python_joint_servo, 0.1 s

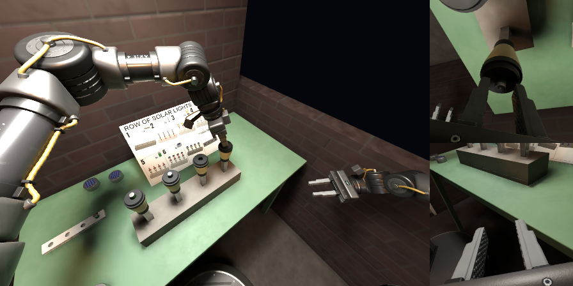R joints 67 73 -109 83 -14 65 -148, 426 -399 98, 7 95 -32, 100 -4 8, 35. L joints 106 5 -100 86 -64 17 -88, 543 -44 262, 3 -31 -95, 99 10 0, 28. Torso joints 700. Base. Camera 132 -2 660, 70 -1 -71, -2 -100 0
right.servo_j([1.167, 1.275, -1.898, 1.456, -0.250, 1.129, -2.591])
right.gripper.move(0.035)
left.servo_j([1.856, 0.094, -1.743, 1.506, -1.109, 0.301, -1.532])
left.gripper.move(0.028)
torso.move(0.700)
base.move(0.000, 0.000, 0.000)

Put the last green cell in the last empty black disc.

right.servo_j([1.169, 1.275, -1.898, 1.459, -0.252, 1.125, -2.591])
left.servo_j([1.892, 0.177, -1.731, 1.580, -1.142, 0.323, -1.532])
